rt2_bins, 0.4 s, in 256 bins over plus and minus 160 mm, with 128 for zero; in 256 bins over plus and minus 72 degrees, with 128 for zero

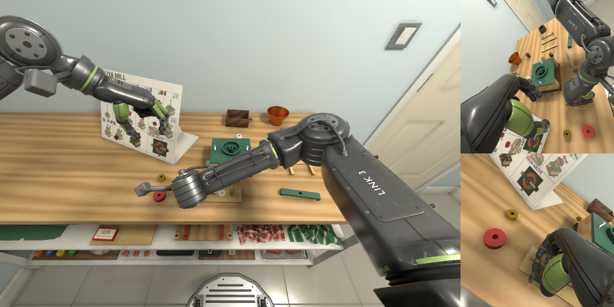R 388 151 11, -1 17 -99, 99 13 1, 2, tips 18 33 106, 19 58 108, 6 43 68, -10 40 61, -21 39 55. L 430 211 243, 0 -1 -100, -43 90 0, 44, tips 15 -17 124, 24 -76 125, 7 -77 126, -10 -40 66, -21 -39 59. Base. Head 0 46. Camera 104 3 500, 70 0 -72, 0 -100 0

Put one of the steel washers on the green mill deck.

0 134 123 164 128 128 130 255 128 128 128 128 128 128 128 128 128 128 128 128 128 128 128 128 128 128 128 128 128 137 128 128 128 128 128 128 128 128 128 128 128 128 128 128 128 128 128 128 128 128
